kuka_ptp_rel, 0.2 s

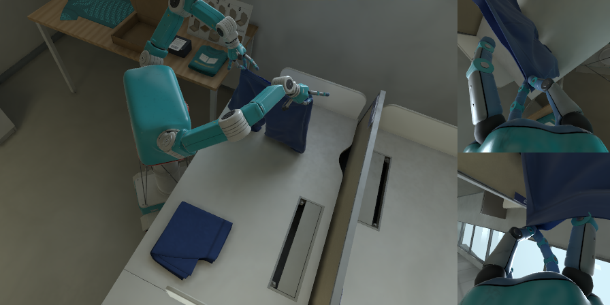R joints 138 57 -122 79 -82 44 173, 676 -247 419, 81 2 -59, 31 84 44, 0, tips 0 -3 123, 75 0 122, 0 5 121, -83 0 119. L joints 145 47 -98 90 -51 66 -69, 447 8 422, 36 -30 -88, -73 -68 -7, 0, tips 0 -4 121, 76 0 121, 0 -12 127, -85 0 118. Torso joints 334. Base. Camera -40 -1001 1392, 23 50 -84, 94 -32 7

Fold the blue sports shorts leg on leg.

R: PTP_REL {A1 0.96, A2 -3.30, A3 -2.21, A4 -3.98, A5 2.68, A6 -2.15, A7 -0.77}
L: PTP_REL {A1 0.12, A2 0.26, A3 -0.01, A4 -3.27, A5 -0.19, A6 2.22, A7 -2.64}
SET_torso({t1 1.2})
